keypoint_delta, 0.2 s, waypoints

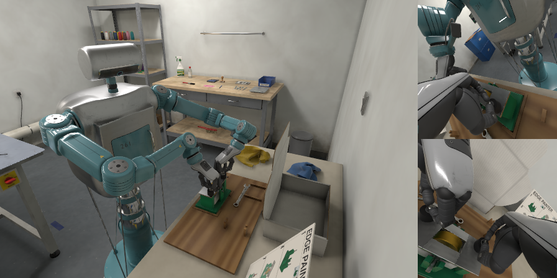R -2 606 740, 1 100 0, 80 -1 -60, 2, tips 18 33 107, 19 57 109, 7 44 63. L 55 605 851, 0 100 -1, 84 1 55, 3, tips 18 -33 107, 19 -57 108, 6 -45 64. Base. Camera 721, -1 45 89, 100 2 0

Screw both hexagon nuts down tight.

R502500502501500495494500501t500504498i500494496m500500500 L499501500498500498505500503t500493496i501505498m500500499 B500500500
